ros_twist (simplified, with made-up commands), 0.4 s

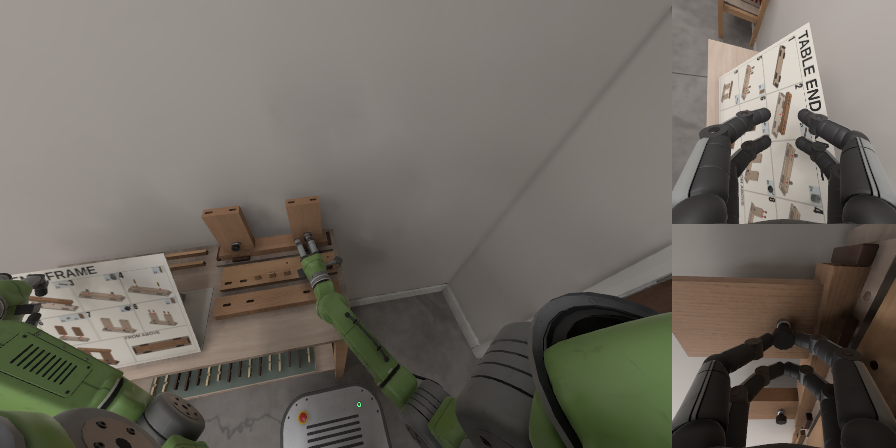R 584 19 940, 97 24 -2, 0 -5 -100, 19, tips 18 -17 146, 18 17 146, -18 5 142, -18 -5 143. L 376 551 1131, 45 54 -71, 88 -13 46, 29, tips 18 23 147, 18 -23 147, -18 -23 147, -18 22 146. Base. Camera 109 -12 1557, 65 -12 -75, -17 -98 0

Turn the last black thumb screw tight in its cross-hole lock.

right_twist: {linear: {x: -0.003, y: -0.002, z: -0.001}, angular: {x: -0.04, y: 0.01, z: 0.00}}
right_gripper: {position: 0.006}
right_thumb: {thumb_x: -0.002, thumb_y: -0.057, thumb_z: 0.026}
right_index: {index_x: 0.000, index_y: 0.078, index_z: 0.041}
right_middle: {middle_x: 0.000, middle_y: 0.049, middle_z: 0.027}
right_ring: {ring_x: 0.000, ring_y: -0.050, ring_z: 0.027}
left_twist: {linear: {x: 0.000, y: 0.000, z: 0.000}, angular: {x: 0.00, y: 0.00, z: 0.00}}
left_gripper: {position: 0.030}
left_thumb: {thumb_x: 0.000, thumb_y: 0.000, thumb_z: 0.000}
left_index: {index_x: 0.000, index_y: 0.000, index_z: 0.000}
left_middle: {middle_x: 0.000, middle_y: 0.000, middle_z: 0.000}
left_ring: {ring_x: 0.000, ring_y: 0.000, ring_z: 0.000}
cmd_vel: {linear: {x: 0.000, y: 0.000}, angular: {z: 0.000}}
